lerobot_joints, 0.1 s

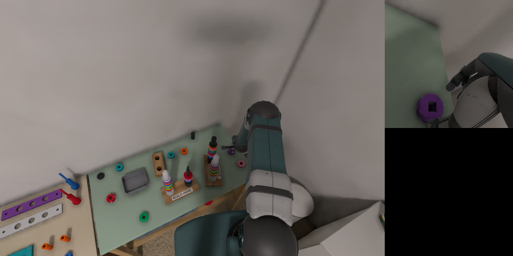R joints 18 80 87 -24 1, 608 -159 50, 0 1 -100, 95 -32 0, 35, tips 15 12 124, 15 80 126, 6 44 73. Torso joints 827. Base. Camera 15 164 1033, 62 -8 -78, -12 -99 0
{"j1.pos": 17.8, "j2.pos": 79.6, "j3.pos": 87.2, "j4.pos": -23.7, "j5.pos": 1.2, "grip.pos": 36, "thumb_x.pos": 15.1, "thumb_y.pos": 12.1, "thumb_z.pos": 124.5, "index_x.pos": 15.1, "index_y.pos": 80.2, "index_z.pos": 125.6, "middle_x.pos": 6.0, "middle_y.pos": 43.7, "middle_z.pos": 73.4, "t1.pos": 826.9, "forward.pos": 0.0, "left.pos": 0.0, "turn_left.pos": 0.0}

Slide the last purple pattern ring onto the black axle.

{"j1.pos": 17.8, "j2.pos": 79.8, "j3.pos": 87.0, "j4.pos": -23.6, "j5.pos": 1.3, "grip.pos": 36, "thumb_x.pos": 15.2, "thumb_y.pos": 12.3, "thumb_z.pos": 124.5, "index_x.pos": 15.1, "index_y.pos": 80.9, "index_z.pos": 125.6, "middle_x.pos": 6.0, "middle_y.pos": 43.7, "middle_z.pos": 74.2, "t1.pos": 826.8, "forward.pos": -0.1, "left.pos": 0.0, "turn_left.pos": 0.0}
